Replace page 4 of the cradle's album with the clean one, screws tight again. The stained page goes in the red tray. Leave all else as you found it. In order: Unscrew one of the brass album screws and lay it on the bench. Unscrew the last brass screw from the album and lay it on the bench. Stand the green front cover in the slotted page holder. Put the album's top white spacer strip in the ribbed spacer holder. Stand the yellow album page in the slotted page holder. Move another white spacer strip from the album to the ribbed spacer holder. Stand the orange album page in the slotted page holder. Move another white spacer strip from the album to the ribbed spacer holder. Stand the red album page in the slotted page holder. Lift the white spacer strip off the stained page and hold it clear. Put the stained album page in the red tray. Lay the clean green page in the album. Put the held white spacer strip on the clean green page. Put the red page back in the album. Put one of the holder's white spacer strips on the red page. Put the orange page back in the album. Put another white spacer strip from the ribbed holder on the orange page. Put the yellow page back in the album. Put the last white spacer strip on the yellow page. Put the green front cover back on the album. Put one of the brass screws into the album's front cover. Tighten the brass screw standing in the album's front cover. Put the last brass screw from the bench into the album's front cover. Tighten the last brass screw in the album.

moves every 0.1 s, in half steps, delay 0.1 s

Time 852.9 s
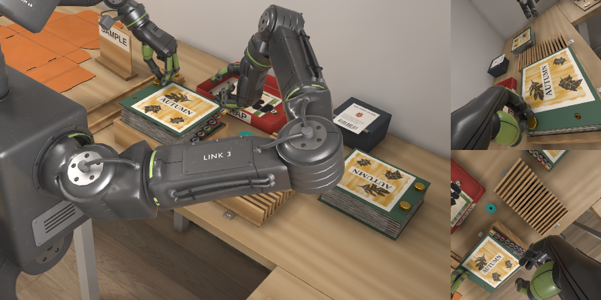C538 R507652498425547546540588475021t515529624i524564625m506565625r490540566l479539560e539620406 L473679547500600500404500527000t507454620i524441626m506442624r490458557l478459551e374634553

L499496498t507520504i500492499m500490501r500502509l501502507
Lt508521505i500491500l500501506
L492502496t507517503i500494500
L492500496500496500500t504508501i500498500r500500502l500500502
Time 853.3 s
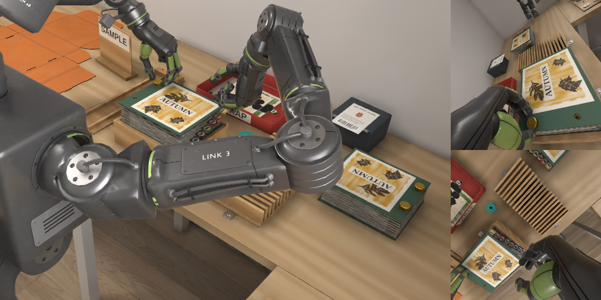C538 R507652498425547546540588475021t515529624i524564625m506565625r490540566l479539560e539620406 L472678547500600500404500527030t516477625i524432625m506433625r490460565l478461559e374634553

L493498498500492500500t501500500
L496498498502490499500t498496499
Lt498496500
hold
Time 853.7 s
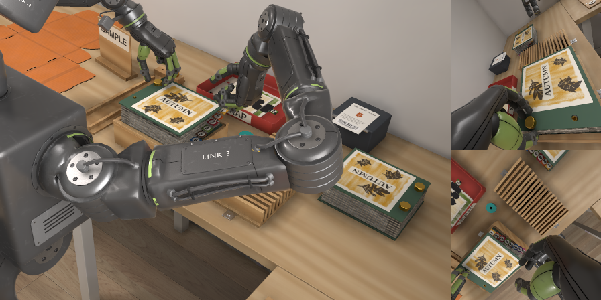C538 R507652498425547546540588475021t515529624i524564625m506565625r490540566l479539560e539620406 L471679547500600500402500522028t515475624i524432625m506433625r490460566l479461560e373634552

hold
hold
L496498498499484498500
L497498497500466500500
L497498497500446500500e491466495
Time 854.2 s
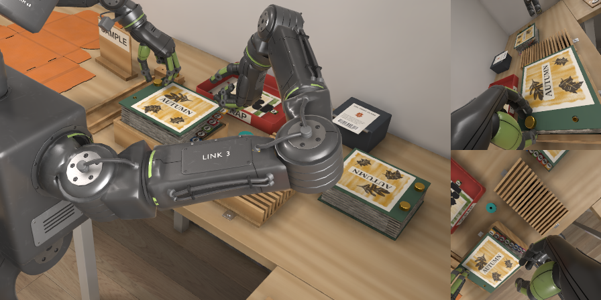C538 R507652498425547546540588475021t515529624i524564625m506565625r490540566l479539560e539620406 L471679547500600500401500510027t515474625i524432625m506433625r490460566l479461560e372632552

L499500498500430500500
L499500498498420501500e509482498
L500500497498414501500
L499500498499434498500
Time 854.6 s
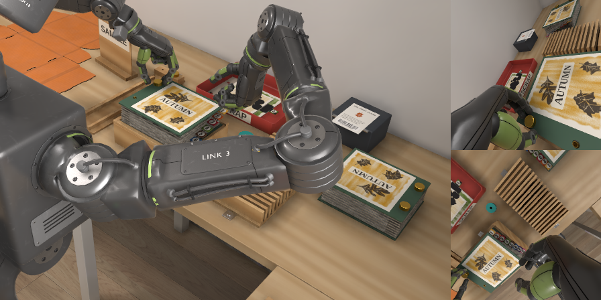C538 R507652498425547546540588475021t515529624i524564625m506565625r490540566l479539560e539620406 L471679546499600500407499463027t515474625i524432625m506433625r490460566l479461560e374627551

L499500498500468497500
L497502500
hold
L499502498
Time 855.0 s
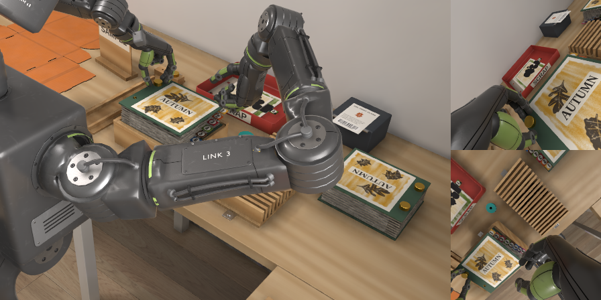C538 R507652498425547546540588475021t515529624i524564625m506565625r490540566l479539560e539620406 L471679546501600500418500443027t515474624i524432625m506433625r490460566l479461560e375626551

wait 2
Lt500499500
Lt500495500i500510500m500510500
hold
Lt500494500i500505500m500505500
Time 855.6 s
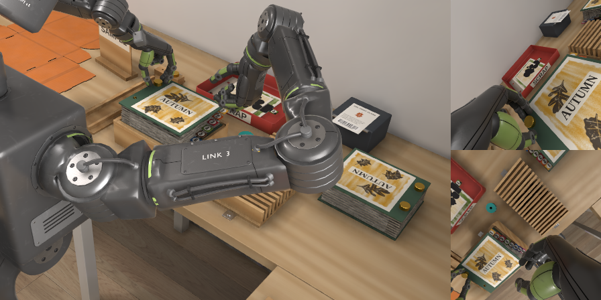C538 R507652498425547546540588475021t515529624i524564625m506565625r490540566l479539560e539620406 L471679546500600500418500443022t514473625i524436625m506437625r490460566l479461560e376626551

Lt500494500i499499500m500499500
Lt500494500
Lt501497499i499502499m500502499
Lt502489496i499508498m500507497r500500499l500500499
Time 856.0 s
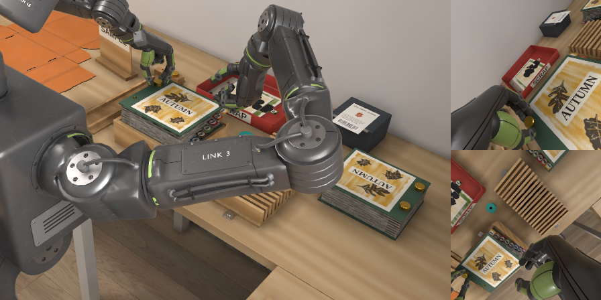C538 R507652498425547546540588475021t515529624i524564625m506565625r490540566l479539560e539620406 L471679546501600500418500443017t514468625i524437626m506437626r490460566l479461560e376626551

Lt503478491i498513496m500513495r500500497l500500497
L497502500t504468485i497518493m499517492l501500497
Lt504467485i497518493r500500497
Lt504468485r500500497l501499498
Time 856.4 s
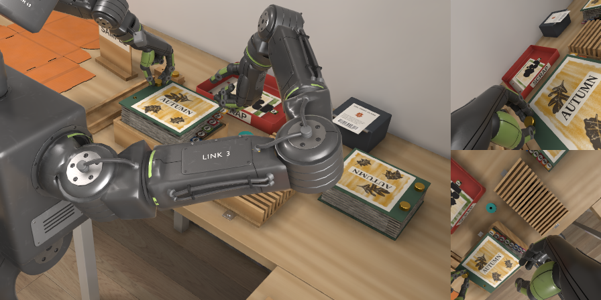C538 R507652498425547546540588475021t515529624i524564625m506565625r490540566l479539560e539620406 L471679546501600500417500444012t515466624i524439625m505440625r490460563l479461557e376626551

Ll501499498
Lr500500497l500500498
Lr500500497l500500498
L497502500
Lt504470486r500499497l500499498
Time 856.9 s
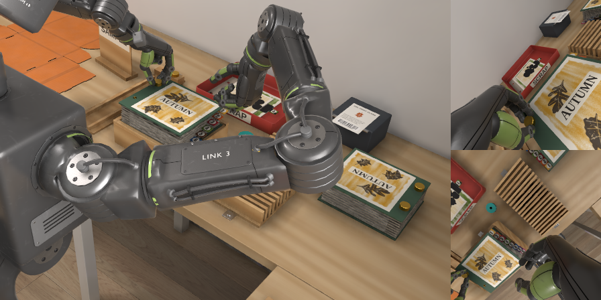C538 R507652498425547546540588475021t515529624i524564625m506565625r490540566l479539560e539620406 L471679546501600500418501443011t515465623i524439625m504441625r490460559l479460554e375626551

L497502500501504502500
L497502500501510502500
L497502500498518501500t503471487m501514493r499499499l500499499
L499502498498526501500
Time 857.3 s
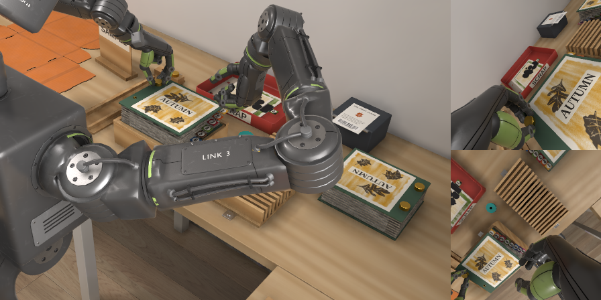C538 R507652498425547546540588475021t515529624i524564625m506565625r490540566l479539560e539620406 L471679547500600500413500451011t516466624i524439625m504442625r490459557l478459552e374627551

L499502498500532500500
L497502497500534500500t500472487m501512493r500499499l500500499
L499502496500536500500i497517494m501511494
L499502496500536500500t497473488r500498499
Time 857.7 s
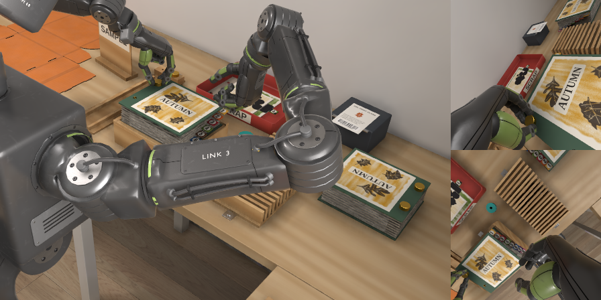C538 R507652498425547546540588475021t515529624i524564625m506565625r490540566l479539560e539620406 L471679547500600501404501470011t518466624i524438625m506443625r490458556l478458551e372629552

L499500496500526500500m500510495
L498502494498514501500
Lt496475489i497517494m500509495
L499502493
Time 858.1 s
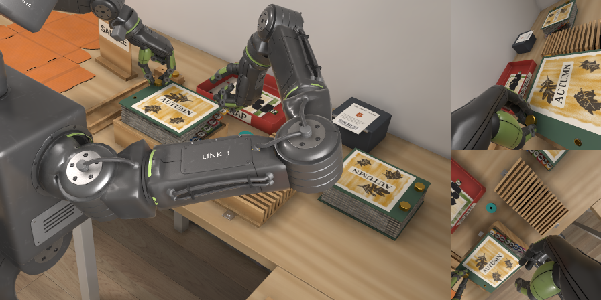C538 R507652498425547546540588475021t515529624i524564625m506565625r490540566l479539560e539620406 L471679547501600500402501481011t518466624i524437626m506443625r490457556l478458551e371630552

L499502493500502500500t496477491i498516495m500508496
L498500494500500500500t498489497i499508498m500504498
L498498494498496501500t501500500i500499500m500499500
L499498496498494501500t500502500i500498500m500498500
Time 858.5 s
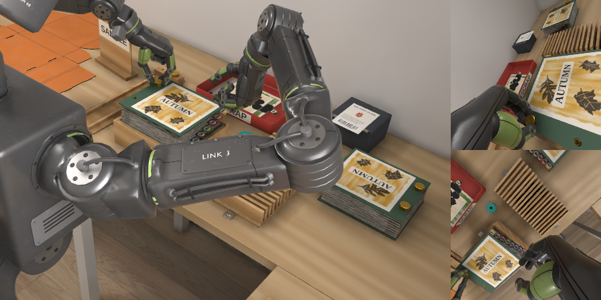C538 R507652498425547546540588475021t515529624i524564625m506565625r490540566l479539560e539620406 L471679547501600500402501479014t518467624i524436626m506442625r490457556l478458551e371630552

L499496496500492500500t500504500i500496500m500496500
L499494496500492500500t499509500i500492500m500489500r500502502l500501502
L499492496500492500500t498508500i500493499m500488499r500501504l500501503
L499490498500494500500i500498499r500502507l501502506
